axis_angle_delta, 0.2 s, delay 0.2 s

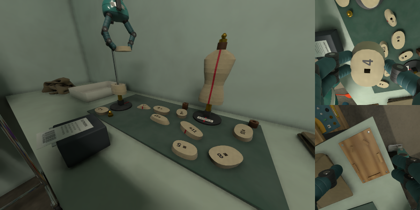R 364 -399 1091, 0 0 -100, -100 8 0, 72, tips 0 -46 146, 12 44 146, -12 44 146. L 343 520 1100, -3 -18 -98, 100 -6 -2, 45, tips 0 32 145, 12 -29 146, -12 -31 146. Base. Head 52 24. Camera 165 72 1056, 57 72 -40, 78 -62 0

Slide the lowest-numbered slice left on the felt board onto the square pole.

right position: 0.0 0.0 0.0; gripper: 7.3; index: 0.0 0.0 0.0; middle: 0.0 0.0 0.0
left position: -0.5 8.9 4.5; rotation: 0.02 0.03 1.00 16.2; gripper: 3.0; thumb: 0.0 -1.5 -0.4; index: 0.0 1.2 -0.3; middle: 0.0 1.2 -0.2
base: 0.0 0.0 0.0
